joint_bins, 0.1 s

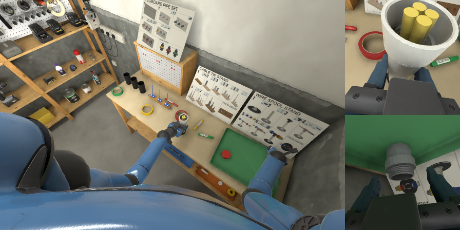R joints 37 12 64 -15 -37 -158, 505 -574 68, 42 -50 -76, 77 64 0, 94. L joints -13 0 76 35 -23 -41, 571 48 100, 75 -40 -53, -48 -88 0, 52. Torso joints 831. Base. Camera 99 15 944, 53 12 -84, 22 -98 0

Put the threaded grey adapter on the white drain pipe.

128 128 128 128 128 128 146 128 128 128 128 128 128 113 128 128 128 128
